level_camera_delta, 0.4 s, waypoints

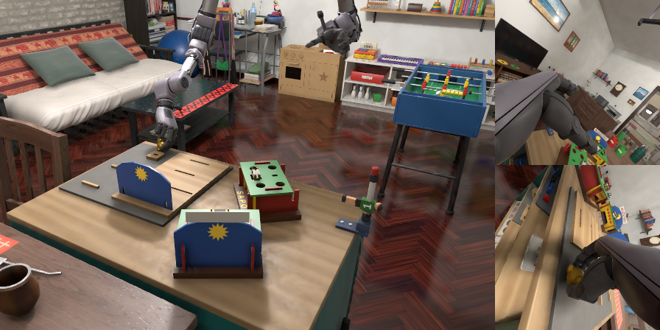R -313 627 1363, -38 89 -26, 57 0 -82, 35, tips 15 22 124, 23 72 125, 5 72 125, -11 40 64, -27 38 58. L 252 230 1298, -63 18 -75, -72 21 66, 96, tips 15 12 123, 26 -105 124, 5 -106 125, -16 -106 122, -40 -102 103. Base. Camera 1443, 1 46 89, 100 -2 0

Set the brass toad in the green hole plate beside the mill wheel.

R500484499500500500484t501519495i499489497m500490497r500500496l500500497 L500500500t500500500 B500500500
